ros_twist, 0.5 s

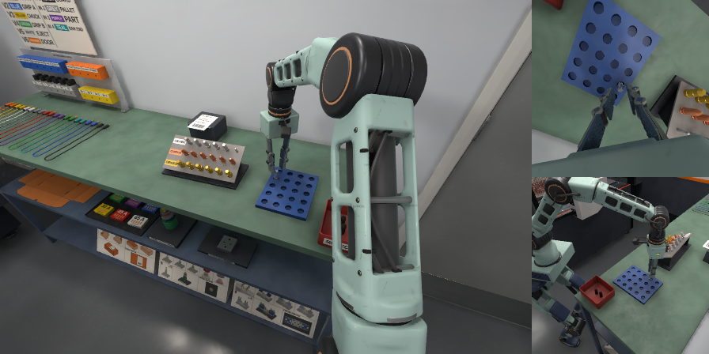R 607 -4 72, 0 1 -100, -28 96 1, 27. Base. Camera 3 123 562, 74 -11 -66, -15 -99 0

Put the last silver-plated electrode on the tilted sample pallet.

twist: {linear: {x: 0.000, y: 0.000, z: -0.055}, angular: {x: 0.00, y: 0.01, z: -0.01}}
gripper: {position: 0.027}
cmd_vel: {linear: {x: 0.000, y: 0.000}, angular: {z: 0.000}}
